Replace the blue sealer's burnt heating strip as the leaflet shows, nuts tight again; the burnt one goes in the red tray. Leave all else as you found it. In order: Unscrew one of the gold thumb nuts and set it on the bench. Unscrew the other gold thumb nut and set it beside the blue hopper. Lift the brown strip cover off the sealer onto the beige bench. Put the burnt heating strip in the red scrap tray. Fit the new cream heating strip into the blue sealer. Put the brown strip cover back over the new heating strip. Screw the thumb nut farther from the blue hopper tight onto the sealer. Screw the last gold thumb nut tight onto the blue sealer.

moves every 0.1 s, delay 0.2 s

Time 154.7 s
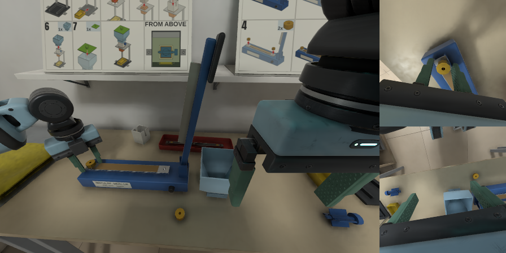C532 R534546275501600500400501500110e608511275 L422588323500600500570500572038e374541264

L514480494500496499500e503488502
L527483489500492499500
L539493484500489498500
L546504481499488498500
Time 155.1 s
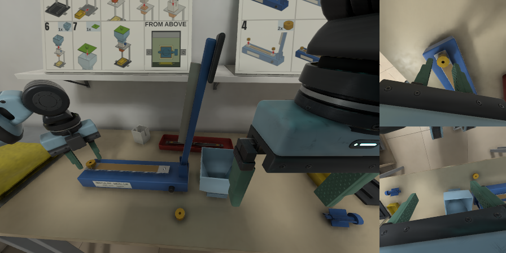C532 R534546275501600500400501500110e608511275 L425583322501600500568500574041e375539264

L549508480499487497500
L549507480499487497500e515497516
L549507479499487497500e519496518
L549507479498487498500e522497520
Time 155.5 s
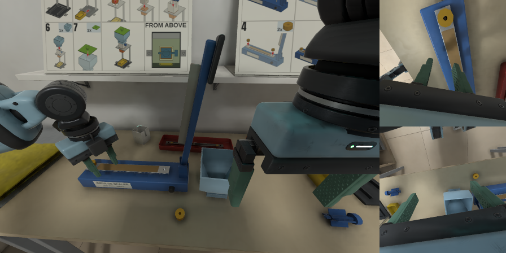C532 R534547275501600500400501500110e608511275 L444583314503600500553498585041e380538270

L549507480498487497500e526497521
L549508480499486497500e528498521
L549508479499486497500e531499521
L548507479498487497500e533498520
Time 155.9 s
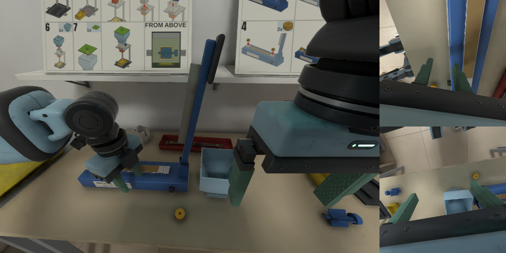C532 R534547275501600500400501500110e608511275 L465586305507600499535498594041e390536279

L546506481498488497500e533498518
L541506483498489498500e533499516
L532505487499491498500
L521504491499494499500
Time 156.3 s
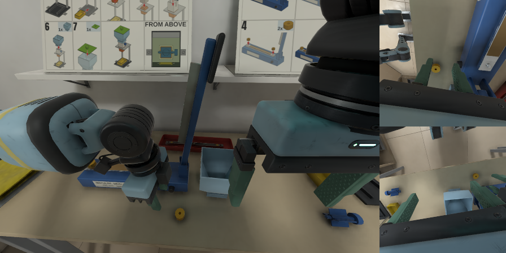C532 R534546275501600500400501500110e608511275 L486589296510599499515499599041e404535288

L510501496
hold
L499500500500500499500
L499500500
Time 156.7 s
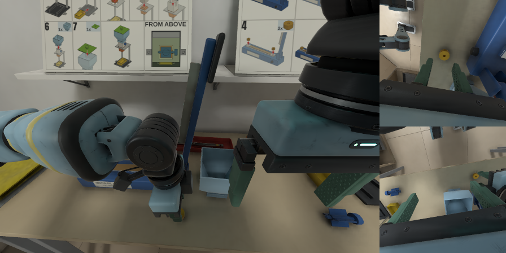C532 R534546275501600500400501500110e608511275 L496590292511599499506500600041e413534291

L500501500500500500497
L500509501
L500517501
L500522501
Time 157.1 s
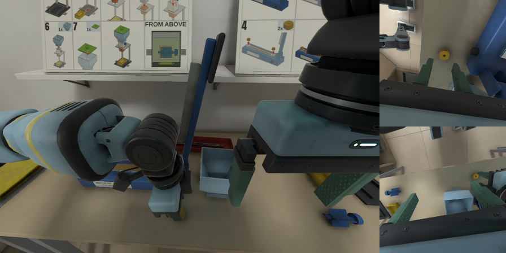C532 R534546275501600500400501500110e608511275 L496590292512599499506500600038e413535291

L500522501500499500500
L499519501
L500513501
L500507500
